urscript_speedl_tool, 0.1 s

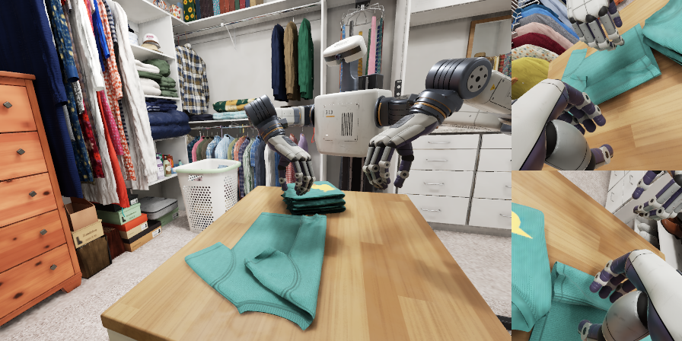R 91 183 578, -9 99 -6, 82 4 -57, 36, tips 15 21 124, 21 72 125, 4 72 125, -13 73 122, -28 74 109. L 270 144 463, -1 100 -7, 100 0 -9, 23, tips 15 -28 124, 21 -66 126, 4 -66 126, -12 -67 122, -28 -69 109. Base. Camera 282, -1 22 98, 100 5 0

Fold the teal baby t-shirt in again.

speedl(in_tool([-0.050, -0.105, -0.023, -0.04, -0.01, 0.17]), a=5) # right
rq_move(159) # right
set_thumb([0.000, 0.000, 0.000]) # right
set_index([0.000, 0.000, 0.000]) # right
set_middle([0.000, 0.000, 0.000]) # right
set_ring([0.000, 0.000, 0.000]) # right
set_little([0.000, 0.000, 0.000]) # right
speedl(in_tool([0.056, -0.052, 0.000, -0.01, 0.02, 0.06]), a=5) # left
rq_move(192) # left
set_thumb([0.000, 0.000, 0.000]) # left
set_index([0.000, 0.000, 0.000]) # left
set_middle([0.000, 0.000, 0.000]) # left
set_ring([0.000, 0.000, 0.000]) # left
set_little([0.000, 0.000, 0.000]) # left
set_base([0.000, 0.000, 0.00])
